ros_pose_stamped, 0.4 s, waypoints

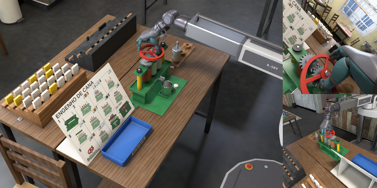R 867 -18 271, 0 0 -100, 97 23 0, 74, tips 15 2 122, 24 90 122, 6 91 123, -8 31 78, -18 32 70. Base. Camera 215 1208 1324, 35 -62 -70, -87 -49 0
pose: {position: {x: 0.8669, y: -0.0182, z: 0.2715}, orientation: {x: -0.619, y: -0.785, z: 0.000, w: 0.001}}
gripper: {position: 0.0737}
thumb: {thumb_x: 0.0150, thumb_y: 0.0019, thumb_z: 0.1220}
index: {index_x: 0.0241, index_y: 0.0904, index_z: 0.1224}
middle: {middle_x: 0.0061, middle_y: 0.0907, middle_z: 0.1229}
ring: {ring_x: -0.0082, ring_y: 0.0314, ring_z: 0.0776}
little: {little_x: -0.0181, little_y: 0.0321, little_z: 0.0699}
base: {forward: 0.0000, left: 0.0000, turn_left: 0.000}

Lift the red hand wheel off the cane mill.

pose: {position: {x: 0.8668, y: -0.0183, z: 0.2715}, orientation: {x: -0.619, y: -0.785, z: 0.000, w: 0.001}}
gripper: {position: 0.0567}
thumb: {thumb_x: 0.0180, thumb_y: 0.0397, thumb_z: 0.1161}
index: {index_x: 0.0220, index_y: 0.0692, index_z: 0.1225}
middle: {middle_x: 0.0062, middle_y: 0.0720, middle_z: 0.1200}
ring: {ring_x: -0.0081, ring_y: 0.0296, ring_z: 0.0709}
little: {little_x: -0.0154, little_y: 0.0314, little_z: 0.0628}
